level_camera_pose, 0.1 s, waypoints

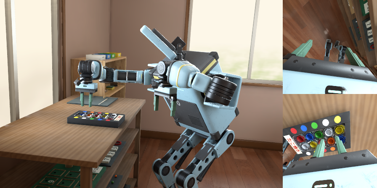R -291 352 1468, 0 100 1, -98 0 18, 35. L 124 321 1267, 0 100 -1, -60 0 80, 110. Base. Camera 453, 1 19 98, 100 -4 0
R427588617500600501402500518035 L531580567500600499440500580110 B500500500

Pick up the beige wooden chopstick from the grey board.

R422588631500600501402500520035 L531580567500600500440500580110 B499520531
